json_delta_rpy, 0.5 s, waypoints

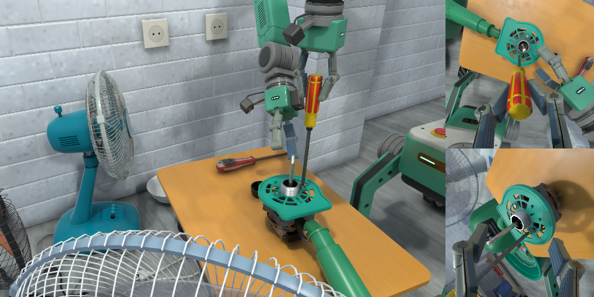R 495 -142 410, 29 64 -71, -73 -33 -60, 81. L 482 -88 555, 0 -1 -100, 49 -87 1, 24. Base. Camera 936 429 788, -40 -79 -46, -89 46 0

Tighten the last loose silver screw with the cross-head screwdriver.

{"right": {"position": {"x": 0.2, "y": -0.1, "z": -0.1}, "rotation": {"roll": 0.1, "pitch": 0.0, "yaw": 0.0}}, "left": {"position": {"x": 0.4, "y": 2.9, "z": -2.7}, "rotation": {"roll": -0.4, "pitch": 0.7, "yaw": -69.5}, "grip": 0.00}, "base": {"forward": -0.1, "left": 0.1, "turn_left": 0.0}}
